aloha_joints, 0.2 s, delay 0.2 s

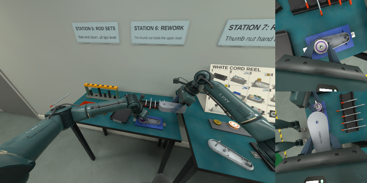R joints 66 26 -49 79 -98 95 -47, 542 -95 171, -1 44 -90, 100 2 0, 52. L joints 63 31 -76 95 53 -69 -146, 539 76 50, 39 -21 -90, -49 -87 0, 43. Torso joints 404. Base. Camera 116 19 530, 82 18 -55, 21 -98 0
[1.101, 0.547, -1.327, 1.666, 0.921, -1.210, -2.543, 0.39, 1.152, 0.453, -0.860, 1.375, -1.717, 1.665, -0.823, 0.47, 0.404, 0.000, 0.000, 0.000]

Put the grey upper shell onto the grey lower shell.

[1.100, 0.548, -1.327, 1.671, 0.919, -1.211, -2.539, 0.51, 1.152, 0.453, -0.860, 1.375, -1.717, 1.665, -0.823, 0.46, 0.404, 0.000, 0.000, 0.000]
